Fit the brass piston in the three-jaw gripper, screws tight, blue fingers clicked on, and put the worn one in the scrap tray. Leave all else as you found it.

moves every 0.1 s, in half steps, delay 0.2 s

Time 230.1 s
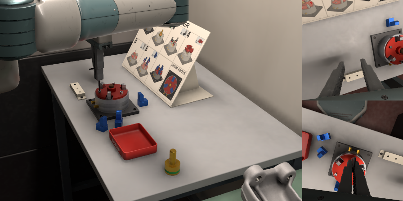C529 R456651568500600499429501571004e509569503 L451650618509598481534480408042e360585628

R500498497501364502500e498484504
R500498497502362499500
R500498497502362499500
R500498497502364499500
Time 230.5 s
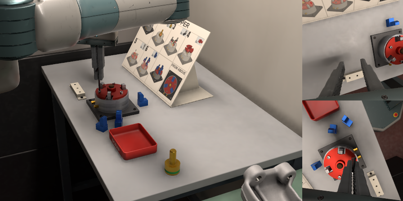C529 R456651568500600500400500505004e509567503 L451650618508598481534480408042e360585628

R500498497500364500500
R500498497500364500500
R500498497500364500500
R499498498500364500500
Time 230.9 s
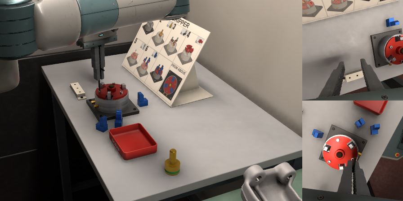C529 R456651568500600500438500421004e509564504 L451650618508598481534479408042e360585628

R499498498500362500500
R499498498500362500500
R500498497500364500500
R500498497500364500500
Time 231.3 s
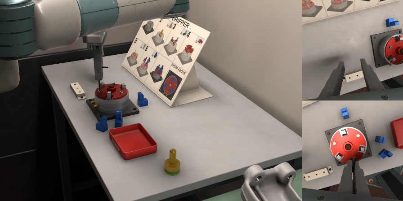C529 R456651568500600500507500400004e509564504 L451650618508598481534479408042e360585628

R500498497500364500500
R499498498500362500500
R499498498500364500500
R499498498502364499500
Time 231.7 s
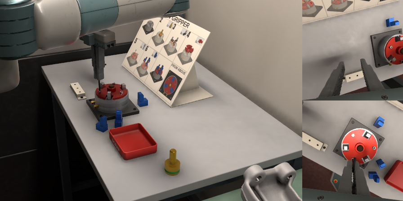C529 R456651568500600500585500448004e509563504 L451650618509598481534479408042e360585628

R500498497502364499500
R500498497502362499500
R500498497500392500500
R500498497500438500500
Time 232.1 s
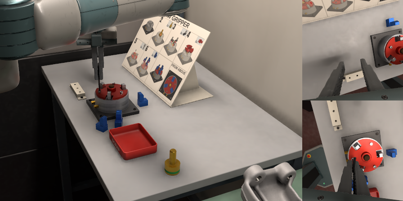C529 R456651568500600500596500529004e509562504 L451650618509598481534480408042e360585628

hold
R500498497502494499500
hold
hold
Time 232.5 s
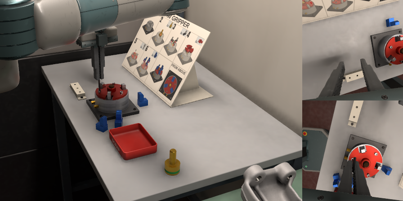C529 R456651568500600500584500554004e509562504 L451650618508598481534479408042e360585628

R500494497500506500500
R500488497500518500500
R500486497500548500500
R500488497502586499500e500494500
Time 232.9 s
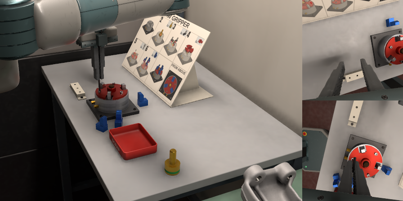C529 R456651568500600499586500551004e509562504 L451650618508598481534479408042e360585628

R498494497502616499500e498498501
R498498497500630500500
R498500497500634500500
R500500497500634500500
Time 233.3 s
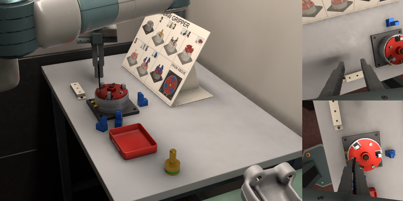C529 R456649568500600500600500491004e509561504 L451650618508598481534480408042e360584628

R500498497500634500500e500504500 L500498497
R500498497501634502500
R500496497500636500500
R499496496500636500500
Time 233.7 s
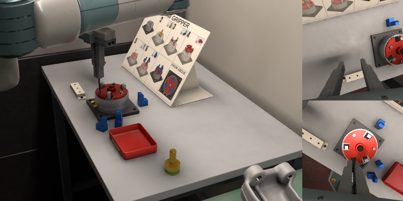C529 R456650568500600500561500421004e509562504 L451650618508598481534479408042e360585628

R499498496500636500500
R499500496500636500500e500506500
R500498497500636500500
R500498497500636500500
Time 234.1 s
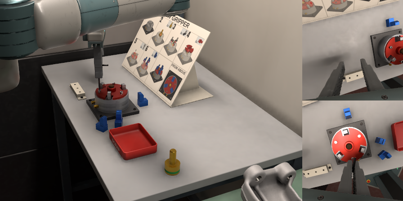C529 R456650568500600500481500402004e509563504 L451650618509598481534480408042e360585628

R498498497500634500500
R499498496502634499500
R499498496502634499500
R499498496500636500500
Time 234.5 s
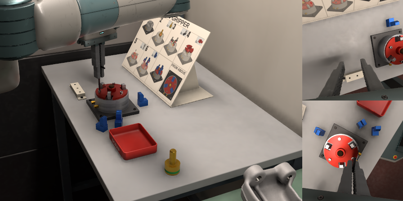C529 R456650568500600500421499439004e509563504 L451650618509598481534479408042e360585628

R498498497500636500500e498502501
R499498498500636500500
R499500498500606500500
R498508497500560500500
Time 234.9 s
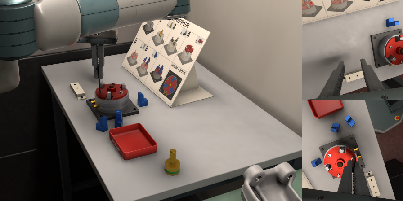C529 R456650568500600500404500529004e509564504 L451650618508598481534480408042e360585628

R499510496500494500500
R500506497500432500500
R500500497500388500500
R500498497500370500500
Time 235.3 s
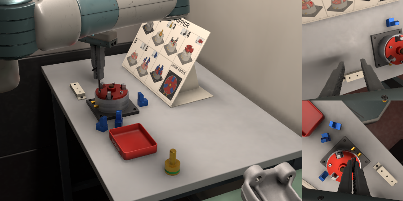C529 R456651567500600500407500538004e509565504 L451650618508598481534480408042e360585628

R500500497502364499500
R500500497502364499500
R500500497501362502500
R500498497500364500500
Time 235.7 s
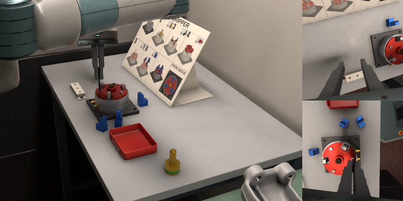C529 R456651568500600500409500458004e509564504 L451650618509598481534480408042e360585628

R500498497500364500500
R499498498500364500500
R499500498500362500500
R499498498500362500500
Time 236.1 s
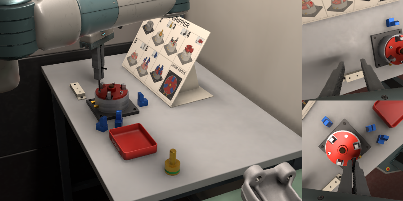C529 R456651568500600500471500404004e509563504 L451650618508598481534479408042e360585628

R500498497500362500500
R500498497500364500500e498494501
R499498498500364500500
R499498498500364500500
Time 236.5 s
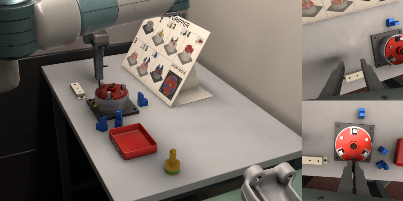C529 R456651568500600500544500410004e509563504 L451650618509598481534479408042e360585628

R498500497500364500500
R499498496500364500500
R499498496500362500500
R499498496500362500500
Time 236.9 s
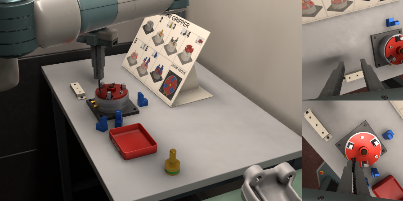C529 R456651568500600500596500472004e508562505 L451650618508598481534480408042e360585628

R499498496500392500500
R500498497502438499500
hold
hold
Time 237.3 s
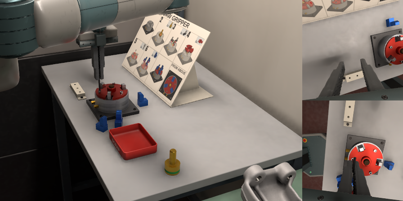C529 R456651568500600500588500548004e508561505 L451650618508598481534479408042e360585628

hold
R499498498500500500500
hold
R500490497500502500500
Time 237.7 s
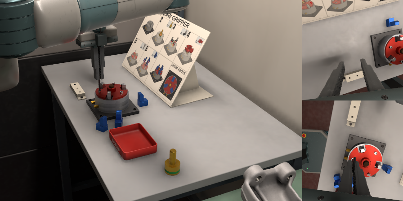C529 R456651568500600500586500550004e508561505 L451650618509598481534480408042e360585628

R500480497500508500500
R502470499500528500500
R504468502500554500500
R505474506500584500500
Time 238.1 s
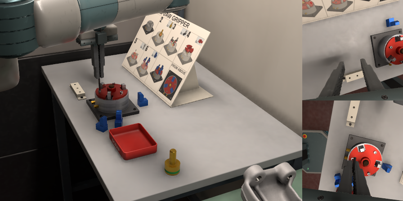C529 R456649568500600500589500545004e508560505 L451650618508598481534479408042e360585628

R507486510500608500500e498492504
R507496510500624500500e495494504
R509500509500630500500
R510500510502632499500
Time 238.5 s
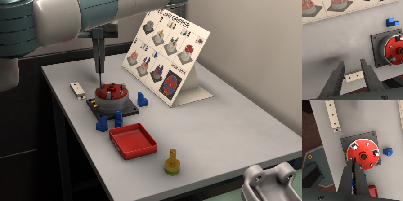C529 R457646569500600499600500496004e508558505 L451650618508598481534480408042e360585628

R510500510502630499500
R508500511502630499500
R508502511500632500500
R508502511501632502500
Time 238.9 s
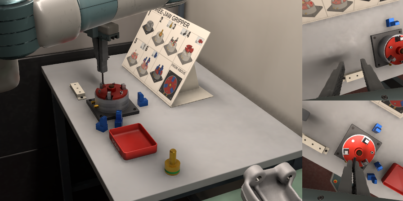C529 R459646572500600500558500419004e508558505 L451650618509598481534480408042e360585628

R509502509501632502500
R510500510502632499500
R510500510500632500500e493498507
R507500510500632500500
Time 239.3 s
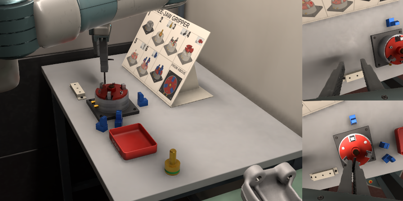C529 R461647575500600500480500402004e507559506 L451650618508598481534480408042e360585628

R510500510500632500500
R510500510500632500500
R510502510502632499500
R510502510502632499500
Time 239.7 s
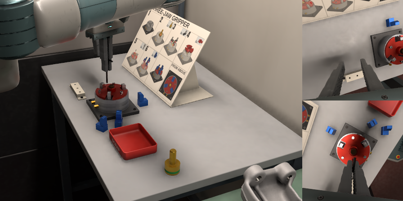C529 R463647577499600500415499447004e506558507 L451650618509598481534479408042e360585628

R509502509502632499500
R510500510500632500500
R508500511500632500500e490498510
R508500511500632500500e487496509
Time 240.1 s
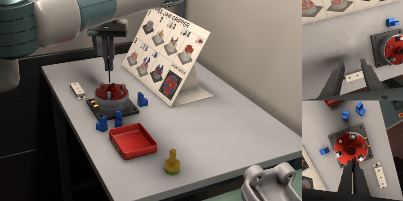C529 R464648579500600500401500516004e506558507 L451650618508598481534480408042e360585628

R507500510500632500500
R509502509500628500500
R510502507500622500500
R509504506500600500500
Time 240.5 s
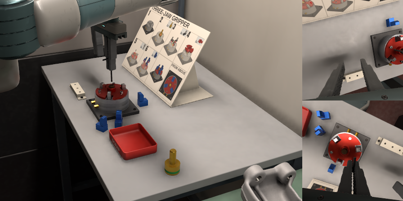C529 R466648582500600500452500588004e504557509 L451650618508598481534479408042e360585628

R505506504500572500500
R501508502500542500500
R499512498
R499510498500476500500
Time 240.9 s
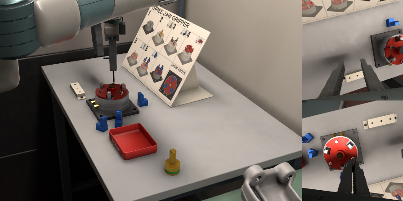C529 R467650583500600500498500600004e503557509 L451650618508598481534480408042e360585628

R499506496500426500500
R500500497502388499500
R500498497502370499500
R500498497502364499500
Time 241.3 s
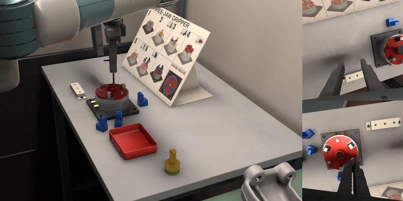C529 R467651583500600500467500594004e503559510 L451650618509598481534480408042e360585628

R500498497500362500500
R500498497500364500500
R500498497501364502500
R500498497501364502500
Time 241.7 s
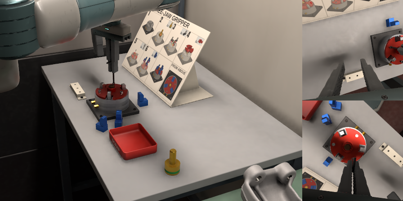C529 R467651583500600500408500538004e503561509 L451650618508598481534479408042e360585628

R500498497501362502500
R500498497502362499500
R500498497502362499500
R500498497502364499500
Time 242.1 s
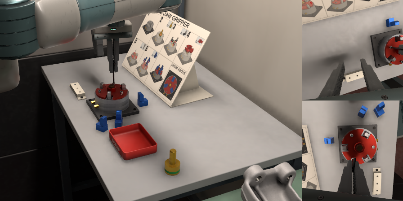C529 R468651583500600500410500456004e504562509 L451650618508598481534480408042e360585628

R500498497500364500500
R500498497500364500500
R500498497500362500500
R500498497500362500500
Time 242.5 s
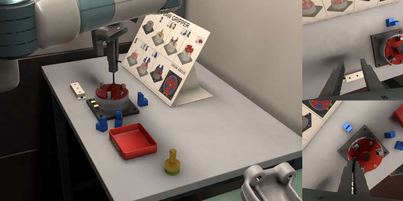C529 R468651583500600500463500407004e504562509 L451650618509598481534479408042e360585628

R500498497500362500500
R499498498500364500500
R499498498502364499500
R499498498502364499500
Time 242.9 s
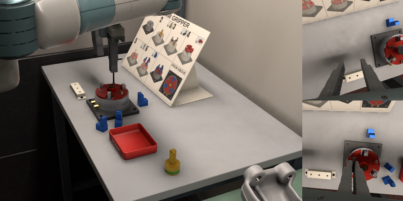C529 R468651583499600500546500411004e504563509 L451650618509598481534479408042e360585628

R500498497502362499500
R500498497500362500500
R500498497500364500500
R500498497502392499500
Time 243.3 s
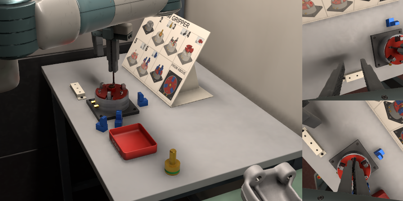C529 R467651583500600500599500486004e504564509 L451650618509598481534480408042e360585628

R500498497502438499500
R500498497502476499500
hold
hold
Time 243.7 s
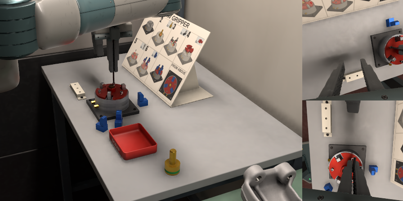C529 R467651583500600500594500533004e504564508 L451650618509598481534480408042e360585628

R500498497502502499500 Le503514500
R500492497502510499500
R500488497500526500500
R500486497500564500500
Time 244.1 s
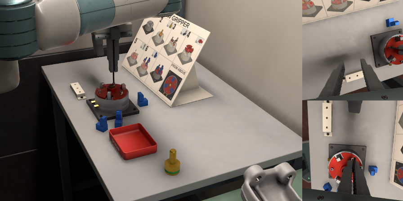C529 R467651583500600500595500533004e504564508 L451650618509598481534479408042e360585628

R500492497500600500500
R498496497500624500500
R498498497500632500500
R498498497500634500500
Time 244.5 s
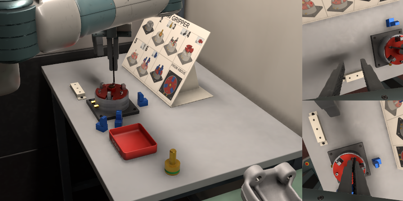C529 R468650583500600500598500480004e504564508 L451650618509598481534480408042e360586628

R499498496500636500500
R499498496500636500500
R500498497500636500500
R500498497500634500500
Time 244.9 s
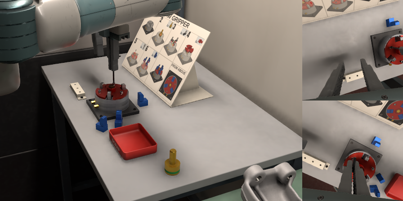C529 R468650583500600500551500414004e504564508 L451650618508598481534479408042e360587628

R500498497500634500500
R499498496500636500500e497492502
R499496496500636500500
R499496496500636500500
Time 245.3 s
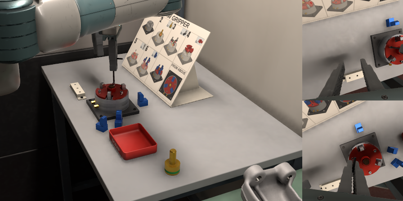C529 R468650583500600500471500404004e504563509 L451650618508598481534479408042e360586628

R498498497502636499500
R498498497502636499500
R499498498502634499500
R500498497500634500500
